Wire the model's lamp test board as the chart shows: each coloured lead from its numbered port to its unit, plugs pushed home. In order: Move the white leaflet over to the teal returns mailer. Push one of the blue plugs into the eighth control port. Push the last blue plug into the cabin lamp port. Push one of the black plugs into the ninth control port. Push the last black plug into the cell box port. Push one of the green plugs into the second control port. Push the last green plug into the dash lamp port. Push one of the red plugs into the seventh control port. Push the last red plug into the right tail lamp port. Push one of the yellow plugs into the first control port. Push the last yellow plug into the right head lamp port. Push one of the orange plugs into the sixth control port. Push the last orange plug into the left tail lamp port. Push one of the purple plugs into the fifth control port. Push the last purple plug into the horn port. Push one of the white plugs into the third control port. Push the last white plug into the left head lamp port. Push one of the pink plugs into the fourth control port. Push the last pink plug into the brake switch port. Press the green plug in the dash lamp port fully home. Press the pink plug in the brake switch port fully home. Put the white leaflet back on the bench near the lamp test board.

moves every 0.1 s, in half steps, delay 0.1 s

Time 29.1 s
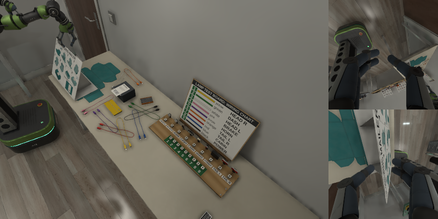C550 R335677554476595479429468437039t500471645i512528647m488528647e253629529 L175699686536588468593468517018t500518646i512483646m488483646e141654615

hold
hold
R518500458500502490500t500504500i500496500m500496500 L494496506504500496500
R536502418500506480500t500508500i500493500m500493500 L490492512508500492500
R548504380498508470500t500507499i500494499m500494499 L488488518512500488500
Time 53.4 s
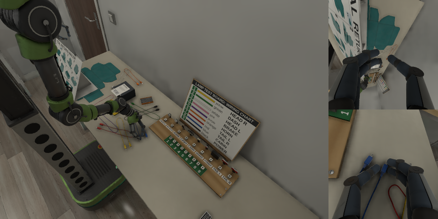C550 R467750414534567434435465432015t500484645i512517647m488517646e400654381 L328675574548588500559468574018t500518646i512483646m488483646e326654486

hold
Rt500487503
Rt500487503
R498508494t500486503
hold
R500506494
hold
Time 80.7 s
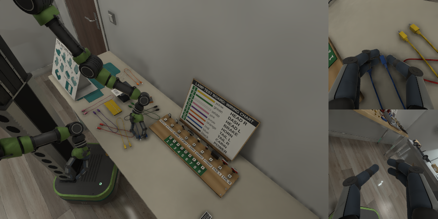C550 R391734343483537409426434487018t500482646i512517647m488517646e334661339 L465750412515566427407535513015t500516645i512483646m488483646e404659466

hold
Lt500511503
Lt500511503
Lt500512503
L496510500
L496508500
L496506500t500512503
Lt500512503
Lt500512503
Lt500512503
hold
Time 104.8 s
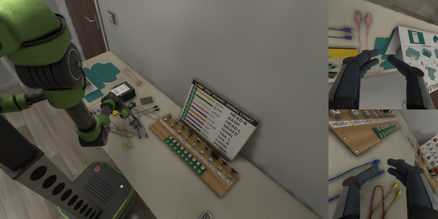C550 R465738423570546446491430429018t500481645i512517647m488517646e429668361 L364713472499588548423468556018t500518645i512483646m488483646e303660394

R452474548488460512500
R468498522492470508500
R494528486
R514548456498494502500
R522550450
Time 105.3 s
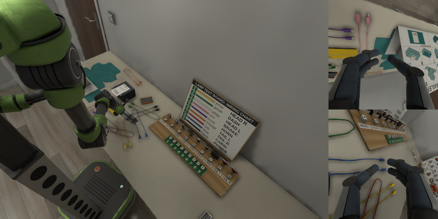C550 R458736430578548460512426434018t500481645i512517647m488517646e429668359 L364713473499588548423468556018t500518645i512483646m488483646e303660394

R516534462
hold
hold
R500502498
hold
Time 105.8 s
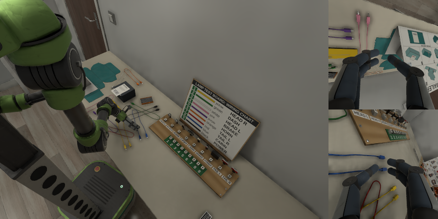C550 R461742423578548460513425435018t500481645i512517647m488517646e430668355 L364713472499588548423468556018t500518645i512483646m488483646e303660394

hold
hold
hold
R510500482
R518500464
R528502448
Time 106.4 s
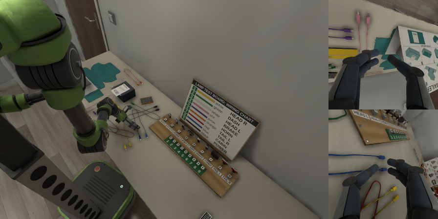C550 R462743422578548460513425435018t500481645i512517647m488517646e430668355 L364713472499588548423468556018t500518645i512483646m488483646e303660394

R530504440
R532504440
R530504444
R522512458
R512520476
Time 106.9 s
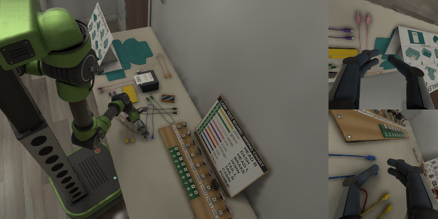C553 R498797430558548435488426434018t500481645i512517647m488517646e439722381 L423767524516588545449468580018t500518645i512483646m488483646e338714473

R500524489
R499522496
R496516500
R493514498
R490512497
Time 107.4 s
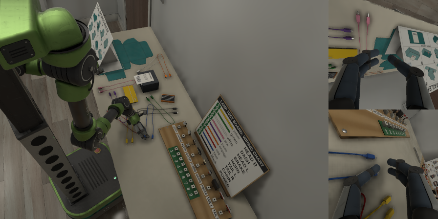C553 R498800428559548435488426434014t500486644i512517647m488517646e438721380 L423767524516588545449468580018t500518645i512483646m488483646e338714473

R490512495t500494502
R488512496t500492503
R487514494t500490503
R483514494t500488504
R479510495t500487504
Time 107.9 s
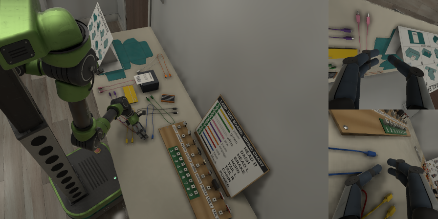C553 R496801428559548435488426434011t500489643i512517647m488517646e438721380 L423767524516588545449468580018t500518645i512483646m488483646e338714473

R474510495t500485504
R471508496t500483504
R470508495t500482504
R470508495t500480505
R476510494t500479505
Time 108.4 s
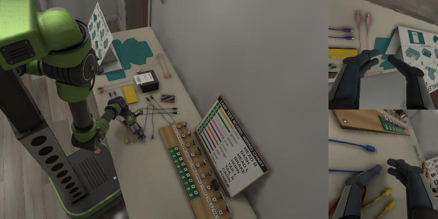C553 R493801428559548435487426434012t500488643i512517647m488517646e439721379 L423767524516588545449468580018t500518645i512483646m488483646e338714473

R483508496t500479505
R490500495t500478505
R491484495t500476505
R494458496t500476504
R494430502
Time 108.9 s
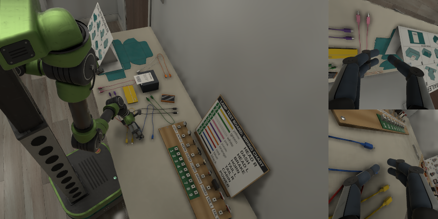C553 R490800427559548435487426434019t500481646i512517647m488517646e439721378 L423767524516588545449468580018t500518645i512483646m488483646e338714473

R496402523
R496388538t500504499
R498412537t500515498
Rt500516498
R499480509t500511498
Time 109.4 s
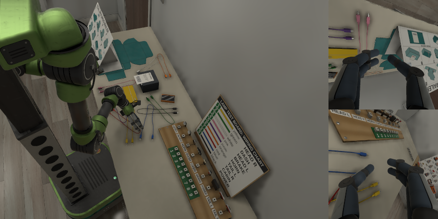C553 R490783432558549435488426434026t500473647i512517647m488517646e439721375 L423767524516588545449468580018t500518645i512483646m488483646e338714473

Rt500506499
hold
hold
R539504480501514497500
R580510462505530496500
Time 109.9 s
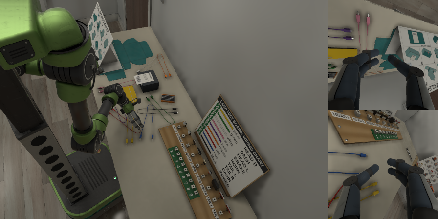C553 R490781433558548435488426434018t500482646i512517647m488517646e439721376 L423767524516588545449468580018t500518645i512483646m488483646e338714473

R614516445508542493500
R621522435509548490500
R617526432508548488500
R610528435505548485500
R598528453502548484500
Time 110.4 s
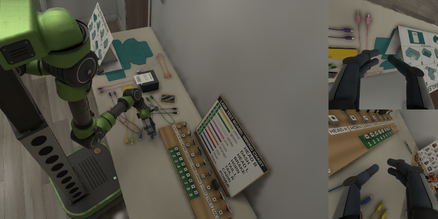C553 R510785422540549423466430438018t500482646i512517647m488517646e438722383 L423767524516588545449468580018t500518645i512483646m488483646e338714473

R580526475500548483500
R551518514499546481500
R516508547498544479500
R474500577499544477500
R439496591501542474500
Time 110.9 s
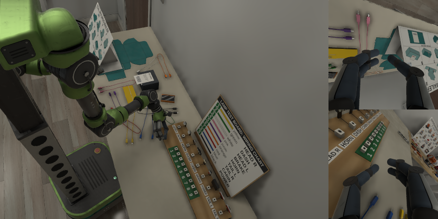C553 R521789422519545413440435453018t500482646i512517647m488517646e448721398 L423767524516588545449468580018t500518645i512483646m488483646e338714473

R412498588502542471500
R396502580504540471500
R388508566506540467500
R389518550509536468500
R413536519508526476500
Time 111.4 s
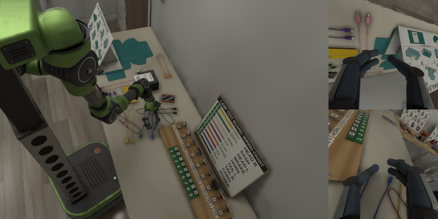C553 R503790438504545411418450471018t500482646i512517647m488517646e453719411 L423767524516588545449468580018t500518645i512483646m488483646e338714473

R441552491
R468546478
R486530482
hold
hold
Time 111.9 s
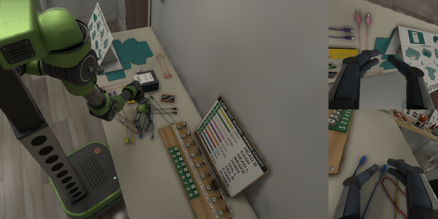C553 R494797437500547412412458478018t500482646i512517647m488517646e451718414 L423767524516588545449468580018t500518645i512483646m488483646e338714473

hold
hold
R492514486500502500500
R487530473500504500500
R483536464
R484534465
